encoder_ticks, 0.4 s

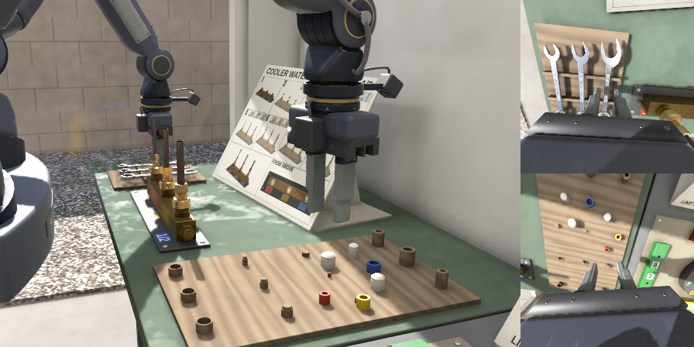R joints 9 35 5 93 -29 53 -2, 499 -268 919, 0 0 -100, 26 -97 0, 36. L joints 20 35 -11 105 -22 32 -10, 407 389 829, 0 0 -100, 1 -100 0, 24. Torso joints 529. Base. Camera 195 -843 1131, 34 91 -26, 94 -35 1
2149,2449,2105,3110,1718,2653,2027,36,2276,2447,1925,3248,1802,2414,1930,24,529,0,0,2048

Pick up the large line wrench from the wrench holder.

2149,2449,2105,3110,1718,2653,2027,36,2287,2488,1921,3241,1798,2378,1929,24,529,0,0,2048
